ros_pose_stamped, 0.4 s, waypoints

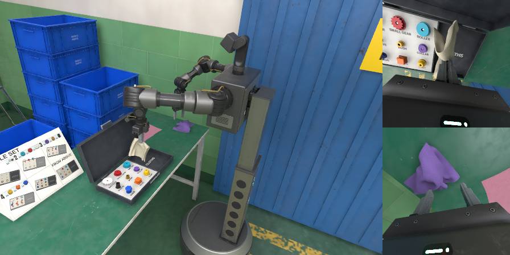R 529 -274 902, 0 0 -100, 43 90 0, 66. L 500 267 982, 0 0 -100, 2 -100 0, 2. Base. Camera -281 1333 1845, 34 -80 -50, -90 -44 8
right_pose: {position: {x: 0.5289, y: -0.2738, z: 0.9022}, orientation: {x: 0.220, y: 0.976, z: 0.002, w: 0.000}}
right_gripper: {position: 0.0659}
left_pose: {position: {x: 0.5002, y: 0.2670, z: 0.9821}, orientation: {x: 1.000, y: 0.008, z: -0.001, w: 0.001}}
left_gripper: {position: 0.0022}
base: {forward: 0.0000, left: 0.0000, turn_left: 0.000}

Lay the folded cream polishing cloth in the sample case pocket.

right_pose: {position: {x: 0.5291, y: -0.2743, z: 0.9019}, orientation: {x: 0.220, y: 0.976, z: 0.002, w: 0.000}}
left_pose: {position: {x: 0.5004, y: 0.2817, z: 0.9437}, orientation: {x: 1.000, y: 0.011, z: -0.001, w: -0.004}}
left_gripper: {position: 0.0000}
